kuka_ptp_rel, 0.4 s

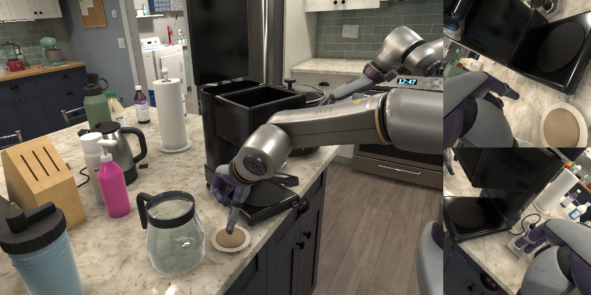R joints -40 -9 122 -46 57 58, 372 -183 207, -1 1 -100, 100 -4 -1, 106, tips 16 -12 136, 28 115 137, 5 116 138, -18 116 134. L joints -14 25 89 -2 29 -55, 606 172 103, 31 14 -94, -54 84 -6, 71, tips 17 12 136, 28 -115 137, 5 -36 99, -11 -31 88. Camera 358 708 535, 38 -83 -41, -92 -39 -6

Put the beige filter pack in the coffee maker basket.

L: PTP_REL {A1 0.66, A2 2.65, A3 5.84, A4 -0.27, A5 -8.15, A6 -0.13}
L: GRIP(71.5)
